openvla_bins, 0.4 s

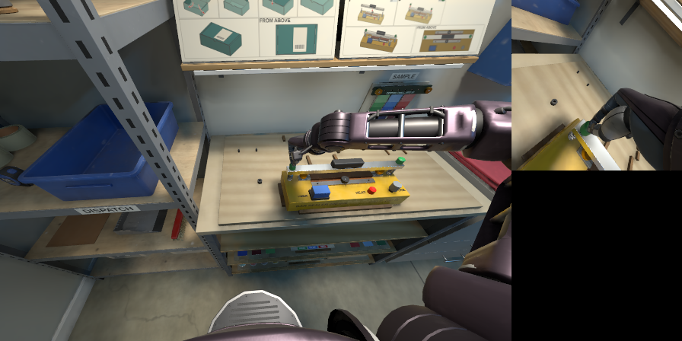R 116 -28 530, 0 65 76, -33 -72 61, 0, tips 12 34 104, 14 42 105, 6 37 57, -8 34 51, -18 34 46. Base. Camera 547, 0 -66 -75

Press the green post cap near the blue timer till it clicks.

127 123 124 130 127 129 0 128 128 128 128 128 128 128 128 128 128 128 128 128 128 128 128 128 128
